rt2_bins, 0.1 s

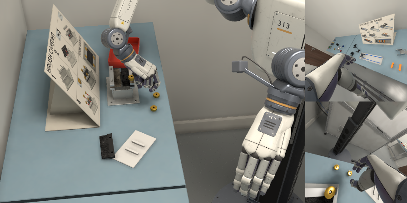R 191 -468 958, 0 0 -100, -27 96 0, 28, tips 15 25 124, 24 68 125, 6 68 125, -10 40 66, -21 39 59. L 629 69 1285, 0 0 -100, -100 0 0, 96, tips 15 12 123, 21 -106 124, 4 -106 125, -13 -107 122, -28 -104 102. Camera 1237 217 1998, -63 -40 -66, -52 85 -1

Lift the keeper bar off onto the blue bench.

0 127 111 134 128 128 138 180 128 128 128 128 128 128 128 128 128 128 128 128 128 128 128 128 128 128 128 128 128 0 128 128 128 128 128 128 128 128 128 128 128 128 128 128 128
